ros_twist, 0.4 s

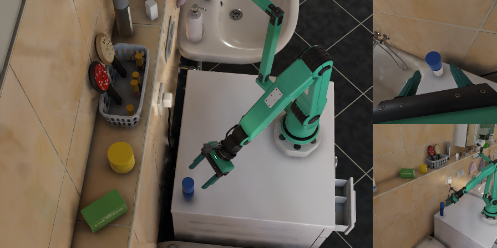R 422 -63 155, 72 -11 -69, -15 -99 0, 72. Camera 880 459 1969, -27 -35 -90, -78 63 -1

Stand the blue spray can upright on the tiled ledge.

twist: {linear: {x: -0.015, y: 0.003, z: -0.079}, angular: {x: -0.02, y: -0.03, z: 0.01}}
gripper: {position: 0.072}
